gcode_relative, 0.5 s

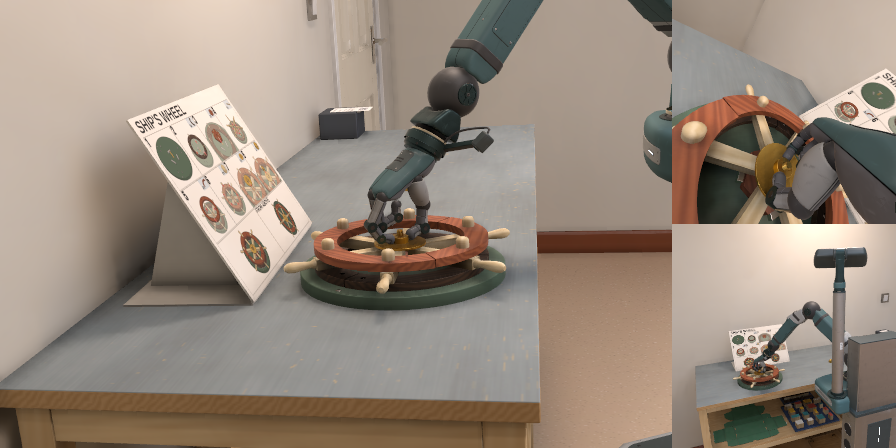R 539 405 48, 0 1 -100, 79 62 1, 11, tips 17 28 107, 18 63 108, 6 45 63. Base. Camera 341 1669 417, 22 -94 -25, -98 -21 -7

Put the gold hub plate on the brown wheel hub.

G91 G1 X0.0 Y0.4 Z-2.1 A0.0 B0.0 C0.0 S16.4
M100 (thumb) -1.2 -10.5 3.4
M100 (index) -2.1 13.2 4.1
